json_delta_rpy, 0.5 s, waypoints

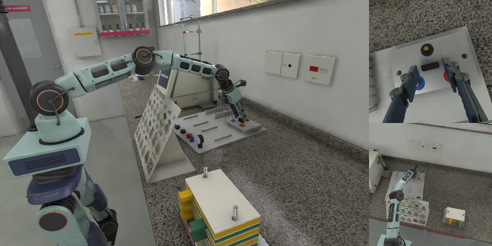R 845 82 72, 46 8 -88, 16 -99 -1, 50. Base. Camera 268 -787 498, 27 87 -41, 95 -32 -7

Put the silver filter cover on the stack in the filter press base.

{"arm": {"position": {"x": 6.3, "y": 0.1, "z": -11.6}, "rotation": {"roll": -0.1, "pitch": -0.5, "yaw": 0.0}, "grip": 0.14}}
